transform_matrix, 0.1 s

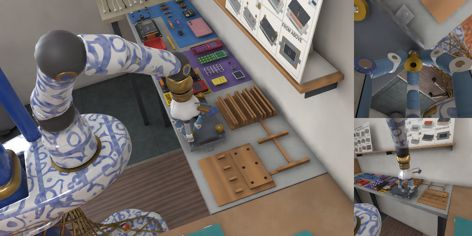R 401 -102 919, 1 0 -100, -99 -15 -1, 19, tips 0 -17 147, 16 9 146, -15 9 146. Base. Camera 189 -841 1695, 18 72 -68, 91 -38 -17
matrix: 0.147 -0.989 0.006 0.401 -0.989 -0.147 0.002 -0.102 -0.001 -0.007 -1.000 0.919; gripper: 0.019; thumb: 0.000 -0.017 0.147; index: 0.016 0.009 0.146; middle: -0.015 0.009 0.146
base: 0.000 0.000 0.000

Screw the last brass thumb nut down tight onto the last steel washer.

matrix: 0.147 -0.989 0.006 0.401 -0.989 -0.147 0.002 -0.102 -0.001 -0.007 -1.000 0.914; gripper: 0.005; thumb: 0.000 -0.005 0.141; index: 0.001 0.000 0.138; middle: -0.001 0.000 0.138
